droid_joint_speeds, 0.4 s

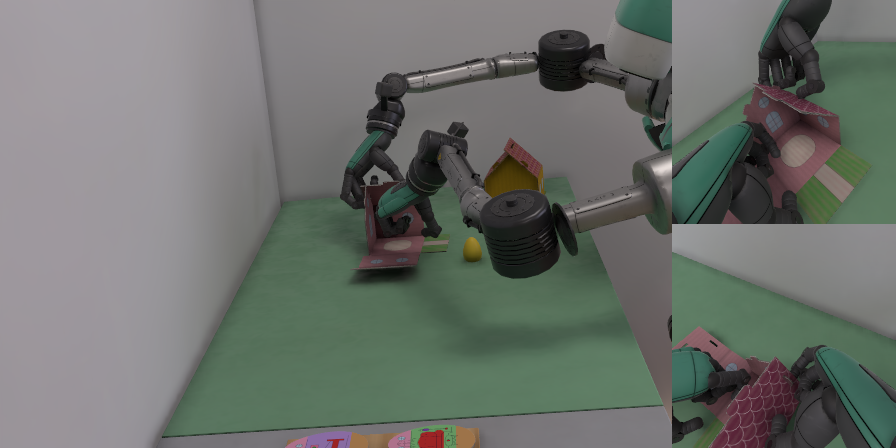R joints 130 44 -112 70 129 -62 14, 663 -183 852, -38 39 -84, 92 27 -29, 26, tips 16 19 106, 16 75 108, 6 43 74, -9 40 66, -21 39 60. L joints 98 19 -75 93 55 -65 61, 602 -115 808, -6 -30 -95, -95 32 -4, 27, tips 16 -18 106, 16 -77 108, 6 -43 75, -10 -40 66, -21 -39 60. Torso joints 92. Base. Camera 292 1732 1375, 22 -94 -27, -97 -20 -12

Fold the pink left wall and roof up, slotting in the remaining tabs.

[0.00, 0.00, 0.00, 0.00, 0.00, 0.00, 0.00, 0.73, 0.000, 0.000, 0.000, 0.000, 0.000, 0.000, 0.000, 0.000, 0.000, 0.000, 0.000, 0.000, 0.000, 0.000, 0.000, 0.06, 0.39, 0.05, 0.01, 0.31, 0.18, -0.71, 0.72, 0.000, 0.000, 0.000, 0.000, 0.000, 0.000, 0.000, 0.000, 0.000, 0.000, 0.000, 0.000, 0.000, 0.000, 0.000, -0.001, 0.000, 0.000, 0.000]
